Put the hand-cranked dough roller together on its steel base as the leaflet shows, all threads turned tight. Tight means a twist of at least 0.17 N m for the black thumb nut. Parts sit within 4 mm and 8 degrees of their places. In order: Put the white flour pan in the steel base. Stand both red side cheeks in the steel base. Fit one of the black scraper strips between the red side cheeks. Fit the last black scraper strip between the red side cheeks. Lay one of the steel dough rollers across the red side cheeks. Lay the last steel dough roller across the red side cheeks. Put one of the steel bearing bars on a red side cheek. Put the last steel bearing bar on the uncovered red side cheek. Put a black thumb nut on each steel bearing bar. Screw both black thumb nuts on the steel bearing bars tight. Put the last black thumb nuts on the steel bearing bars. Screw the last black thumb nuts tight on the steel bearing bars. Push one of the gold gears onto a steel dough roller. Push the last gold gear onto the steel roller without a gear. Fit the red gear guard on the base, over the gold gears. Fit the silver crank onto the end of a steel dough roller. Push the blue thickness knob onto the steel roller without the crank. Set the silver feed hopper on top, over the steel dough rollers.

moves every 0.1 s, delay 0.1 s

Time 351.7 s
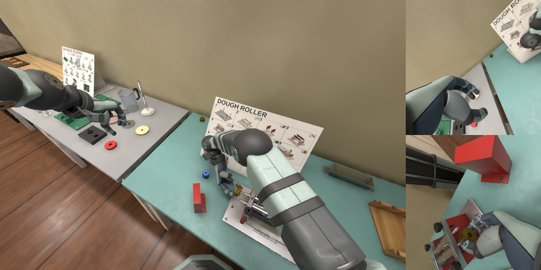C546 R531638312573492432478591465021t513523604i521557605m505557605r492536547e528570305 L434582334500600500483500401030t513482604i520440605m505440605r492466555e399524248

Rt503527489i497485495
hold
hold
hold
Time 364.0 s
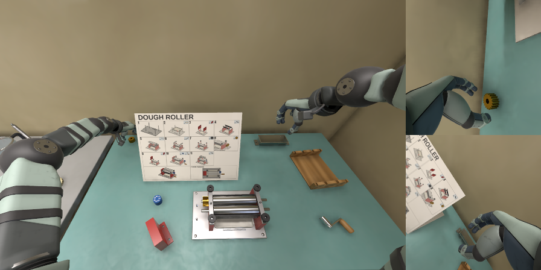C546 R564581336500600499481501598036t513515604i520564605m505563605r492534555e542508254 L401647389469594517450499414051t513492604i520429605m505429605r492466555e409570296

hold
L500508499t500497500i500502500m500502500
L500517499t500493500i500505500m500505500
L500519499t500490500i500509500m500509500
L501513500500500500500t500489500i500511500m500511500
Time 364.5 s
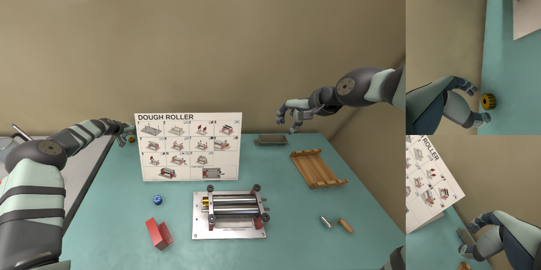C546 R564581336500600499481501598036t513515604i520564605m505563605r492534555e542508254 L400652389469594517450499414044t513488604i520432605m505432605r492466555e410574297

L501507499t500489500i500511500m500512500
L501504498t500497500i499502500m500502499
Lt501485496i499507498m500507497r500500499
Lt503471489i498514496m500512494r500500497
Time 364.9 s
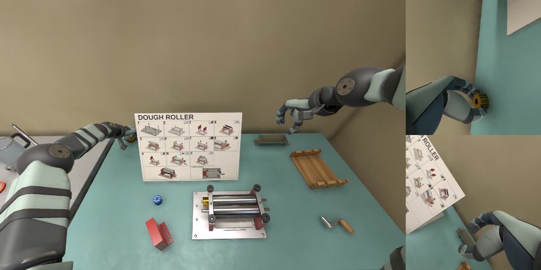C546 R564581336500600499481501598036t513515604i520564605m505563605r492534555e542508254 L400655389469594517449499414026t513480604i520441605m505441605r492466555e411576298

Lt505463482i498520493m499518492
Lt504466483
L501497499t504464481i497522492m499520491r500500498
L501490498r500500498
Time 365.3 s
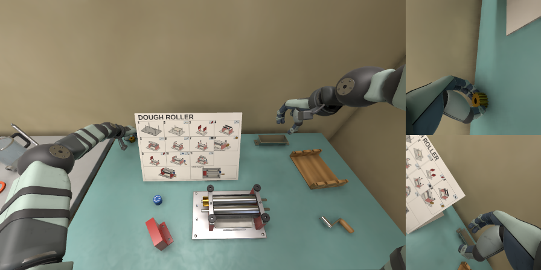C546 R564581336500600499481501598036t513515604i520564605m505563605r492534555e542508254 L400655389469594517449499414021t513476603i521442605m504443604r492466552e411576298

L501482498t504465482m500520492r500500498
L501475496t504466483i497520493m501518493r500500498
L501472492t503469486i497518494m501516494r500500498
L501472481t503472488i497516495m502514494r500499498e484473485
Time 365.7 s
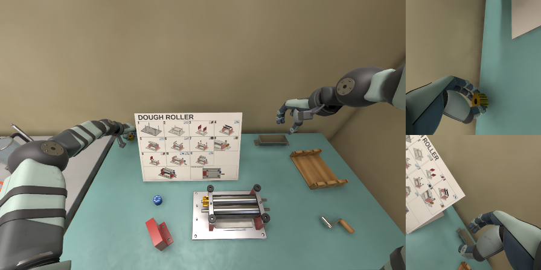C546 R564581336500600499481501598036t513515604i520564605m505563605r492534555e543508254 L401648388469594517449499414020t513476604i521443605m504444605r492466550e409568295

L501477470t502476491i497513496m500512495r500499498
L501483469t502479493i497511497m500511496
L501488477t501482494m500509496r500499499
L501494488t501483494i498510497
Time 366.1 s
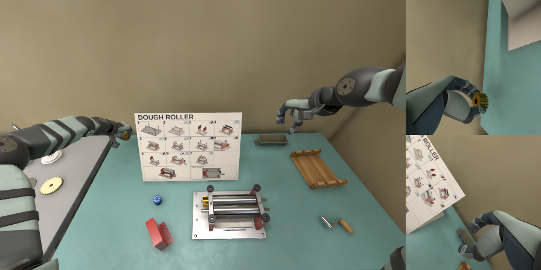C546 R564581336500600499481501598036t513515604i520564605m505563605r492534555e543508254 L401640378469594517450500414022t513477604i520443605m505443605r492465548e401558287

L502497496
L501499499t502478492i498512496m500511496
Lt503473490i498514496m499513495
Lt503471488i497515495m499514494
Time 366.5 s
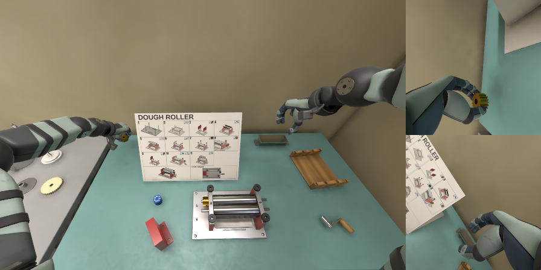C546 R564581336500600499481501598036t513515604i520564605m505563605r492534555e543508254 L401639376469594517450499414022t513478604i520443605m505443605r492464547e400557286

Lt503470487
Lt503471488
hold
B499500500
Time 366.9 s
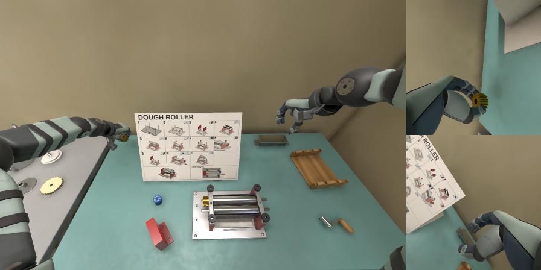C546 R564581336500600499481501598036t513515604i520564605m505563605r492534555e543508254 L401639376470594517450499414021t513477604i519443605m504444605r492464547e400557286

B494499500
B483496500
Lt502472489i499515495m501513495 B470493501
B457491501
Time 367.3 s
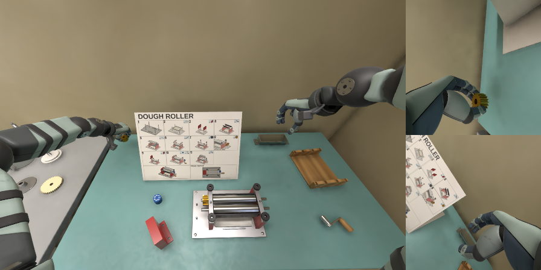C546 R564581335501600498481502598036t513515604i520564605m505563605r492534555e544508249 L401640375470594516450499414021t513477604i519443605m504444605r492464547e401557281

B448489501
Lt503474489 B441487501
Lt503475490i497513496m499513495 B437486501
Lt503476491m499512495 B434486501
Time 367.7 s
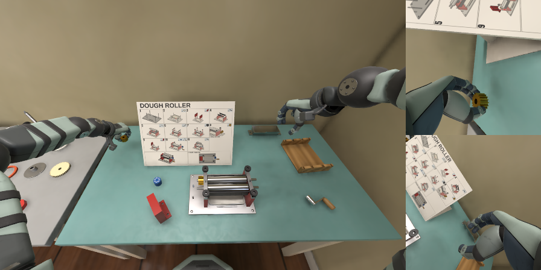C546 R564580336500600499481501598036t513515604i520564605m505563605r492534555e543508251 L401638376470594517450499414021t512477604i521444605m506443605r492464547e401557282

B436487501
B439487501
B445488501
B453490501
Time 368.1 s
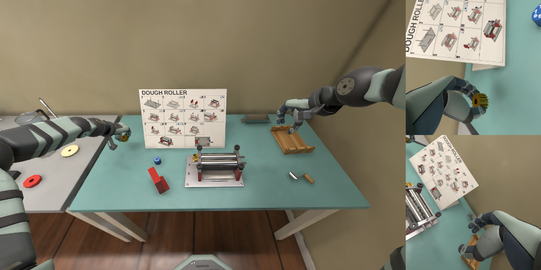C546 R564581337500600499481501598036t513515604i520564605m505563605r492534555e543508252 L401639377470594517450499414021t512477604i520443605m505443605r492464547e401557284

B465493501
B477495500
B490498500
hold
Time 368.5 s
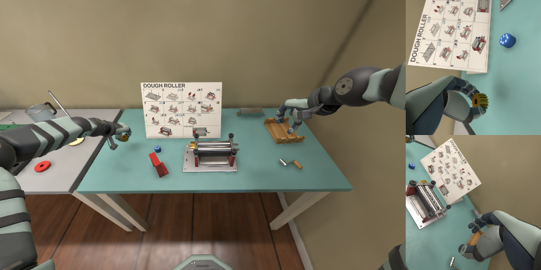C546 R564581337500600499481501598036t513515604i520564605m505563605r492534555e542509257 L401639378469594517450499414021t512477604i520443605m505443605r492464547e400558288

hold
hold
hold
hold
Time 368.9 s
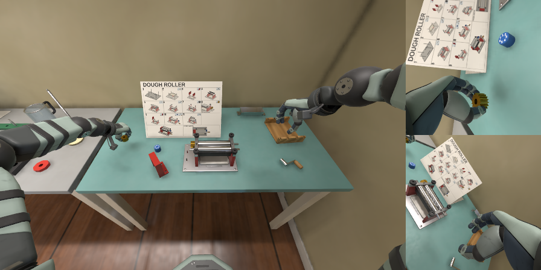C546 R564581336500600499481501598036t513515604i520564605m505563605r492534555e543508253 L401639376470594517450499414021t512477604i520443605m505443605r492464547e400557285

hold
hold
hold
hold
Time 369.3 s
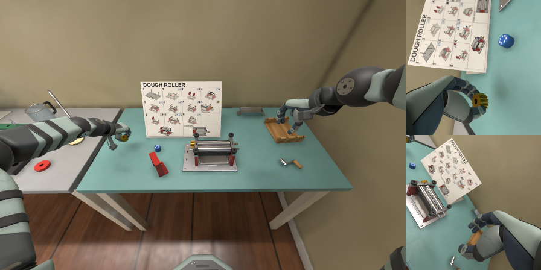C546 R564581337500600499481501598036t513515604i520564605m505563605r492534555e543508255 L401639377469594517450499414021t512477604i520443605m505443605r492464547e400557286

Lt503475490
L503494497500499499500
L506488496500497495500
L515486495499493488500
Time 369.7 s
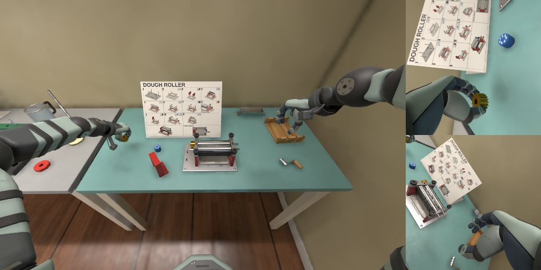C546 R564581336500600499481501598036t513515604i520564605m505563605r492534555e543508254 L401638376470594516450500413021t513477604i520443605m505443605r492464547e400556285

L527491492497486479500
L537496489495481472500
L542499488492478468500
L542499488489477468500
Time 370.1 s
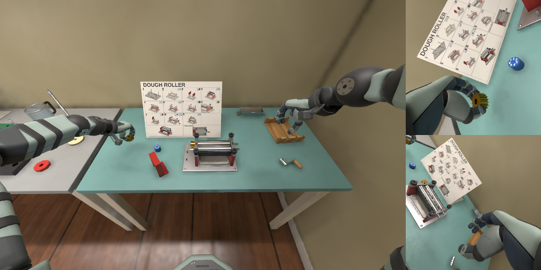C546 R564581336500600499481501598036t513515604i520564605m505563605r492534555e543508254 L414635373499600508472508404021t513477604i520443605m505443605r492464547e396557283

L543499487487477468500
L543500487484478468500
L542501487482479470500
L543501488479480471500
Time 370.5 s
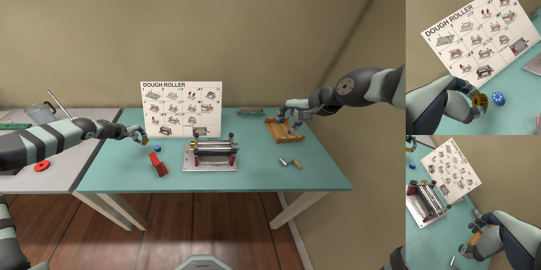C546 R564581336500600499481501598036t513515604i520564605m505563605r492534555e543508254 L433635368543590496505493400021t513477604i520443605m504443605r492464547e395561283

L544501487477482471500
L544501488475484471500
L544502488473485472500
L543502488472488474500t502474489i498514495
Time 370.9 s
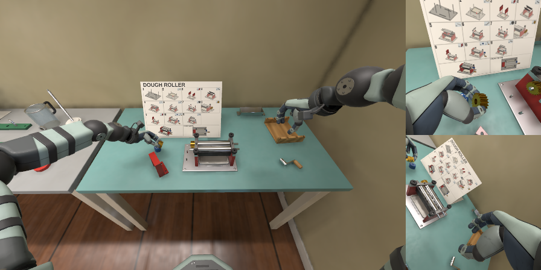C546 R564581336500600499481501598036t513515604i520564605m505563605r492534555e542508254 L452636363578561485519455413021t513477604i520443605m504443605r492464547e397567287

L543502488471490474500
L540504489473493477500
L532509491479496482500
L525509494487498489500t503473489i498516495m500514495
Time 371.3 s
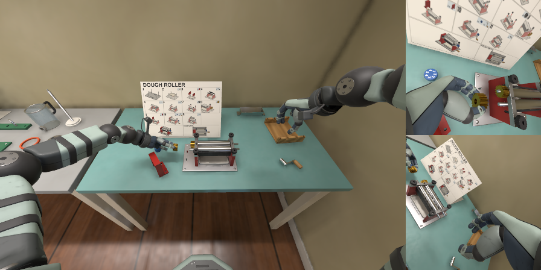C546 R564581336500600499481501598036t513515604i520564605m505563605r492534555e542508254 L469636359595524480507421439021t512477604i520443605m504443605r492464547e401576291

L520505497494499495500t503472488m500515494
L516500499
hold
L503499498t504473489m500514494
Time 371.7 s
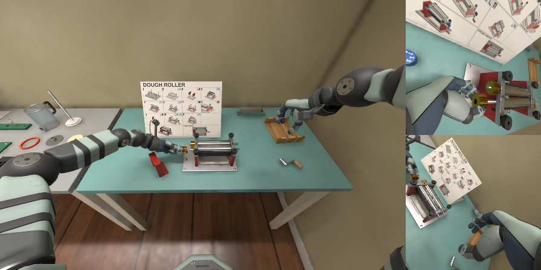C546 R564581336500600499481501598036t513515604i520564605m505563605r492534555e542508254 L477638358597516479502416446021t512476604i520443605m504443605r492464547e403579293

hold
hold
Lt504474490i498515495m500514495
hold
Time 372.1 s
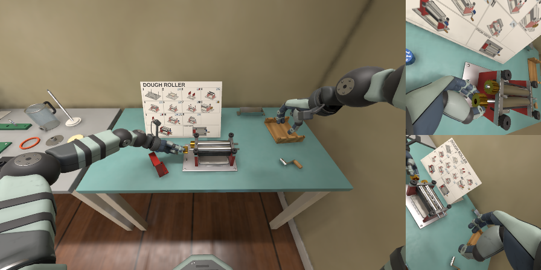C546 R564581336500600499481501598036t513515604i520564605m505563605r492534555e542508254 L477638358597516479502416446021t512476604i520443605m504443605r492464547e403579293

hold
L502499500500500501500e503504502
L504499500499499501500
L505500500499499501500t503475490m501513495
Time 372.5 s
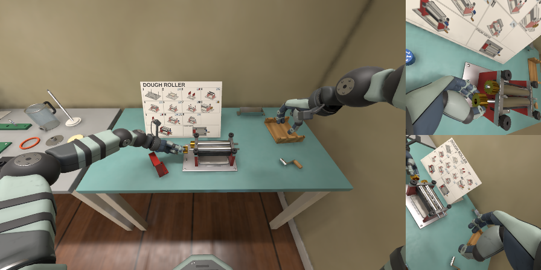C546 R564581336500600499481501598036t513515604i520564605m505563605r492534555e542508254 L477638358596517479503416446021t512477604i520443605m504443605r492464547e404579294

L505500499
L505499499
L505499498t503476491i497514496m500512496
L507499499
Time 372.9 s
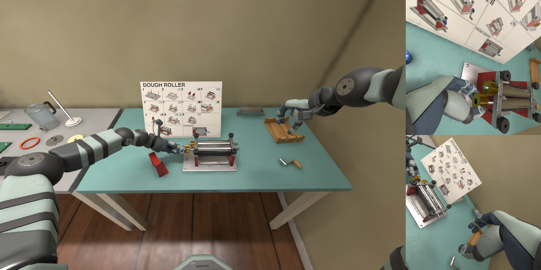C546 R564581336500600499481501598036t513515604i520564605m505563605r492534555e542508254 L479638358596517480504415447021t512477604i521443605m505443605r492464547e405580294

L508499499
L509499499t503477491
L510499499
L509499499
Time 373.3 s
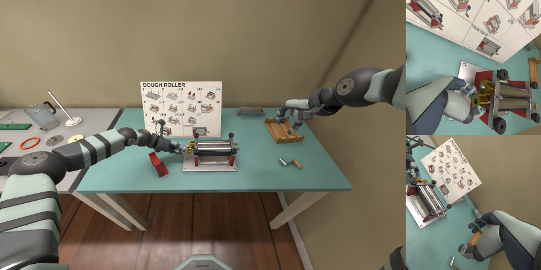C546 R564581336500600499481501598036t513515604i520564605m505563605r492534555e542508254 L482639358597517480504415447022t512477604i519443605m505443606r492464547e406580295

L508498499
L506498499
hold
hold
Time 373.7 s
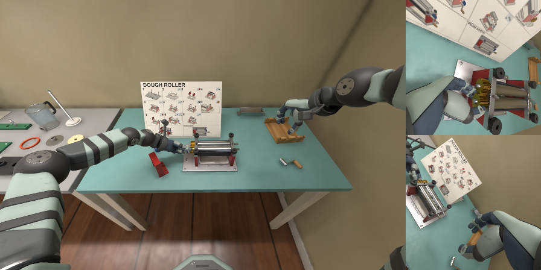C546 R564581336500600499481501598036t513515604i520564605m505563605r492534555e543508254 L485639358597517480504415447022t513477604i519443605m505443606r492464547e407580296

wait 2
L502499499t501488497i500507498m500506498
Lt499500500i500501500m500501500
Lt500501500i500499500m500499500
hold
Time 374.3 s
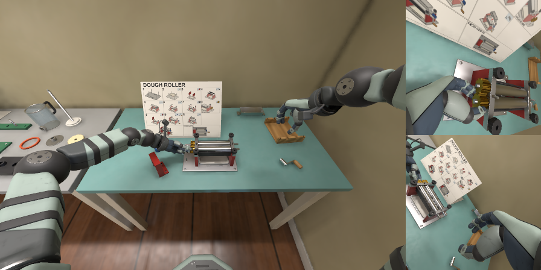C546 R564581336500600499481501598036t513515604i520564605m505563605r492534555e543508254 L485639358597517480504415447025t512479604i519442605m505442606r492464547e407580296

Lt500500499i500499500m500499500
Li500499500m500499500
Lt500505500i500495500m500495500
Lt500507500i500493499m500494499r500501504
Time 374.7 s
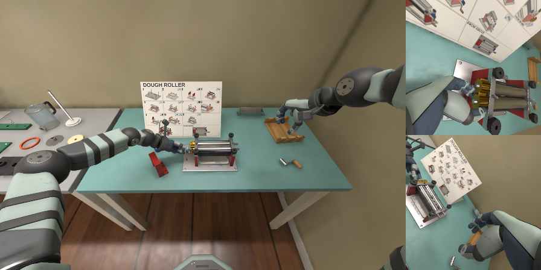C546 R564581336500600499481501598036t513515604i520564605m505563605r492534555e542508254 L485639358597517480504415447028t512480604i519440605m505440606r492464547e407580296

Lt500506501i501493500
Lt500503501i501495500m500499500r500501505
Li501499500m500501500r500501505
Li500501500
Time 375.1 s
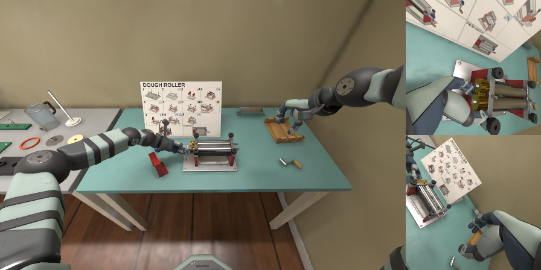C546 R564581336500600499481501598036t513515604i520564605m505563605r492534555e542508254 L485638358597517480504415447039t512486605i520433605m505436605r492466553e407580296

L495499500i500503500
L487497501r500500501
L481496503
L480495503i500502500
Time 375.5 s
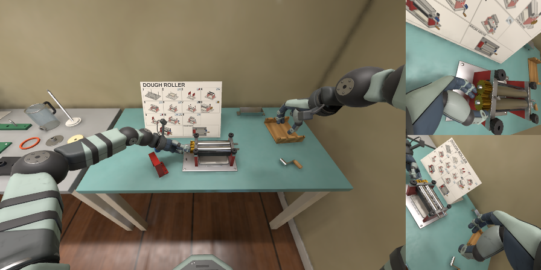C546 R564581336500600499481501598036t513515604i520564605m505563605r492534555e542508254 L481638359597517480504415447037t512486605i520435605m505436605r492466555e406579295

L484496502
L492498500
hold
hold
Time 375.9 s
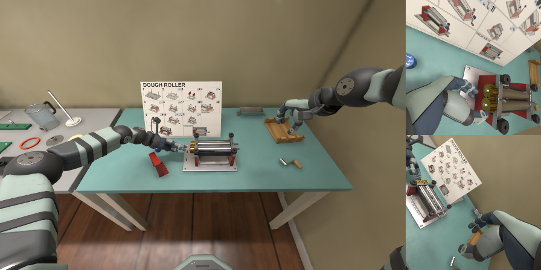C546 R564581336500600499481501598036t513515604i520564605m505563605r492534555e542508254 L476637360597517480504415447037t512486605i520436605m505436605r492466555e404579294

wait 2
L499496498506502502500t500503500i500496500m500496500
L497491497512503504500t500507500i500493500m500493500
L494485496521506506500t500510500i500490500m500490500
L493481494528509508500t500511500i500489500m500489500
